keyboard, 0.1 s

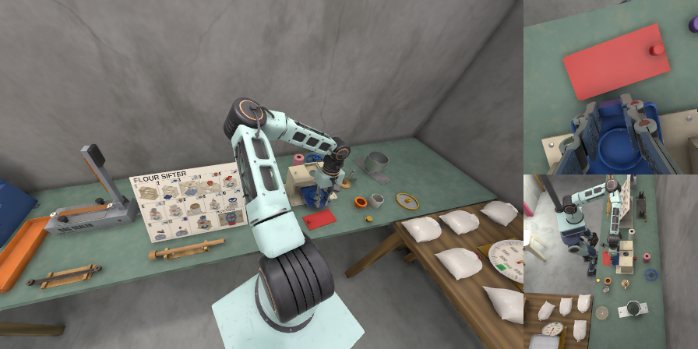R 272 663 456, 3 99 -11, -97 0 -26, 27. Base. Camera 728, 0 73 69, 100 0 0

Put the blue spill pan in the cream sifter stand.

> a1 f1 w4 x13
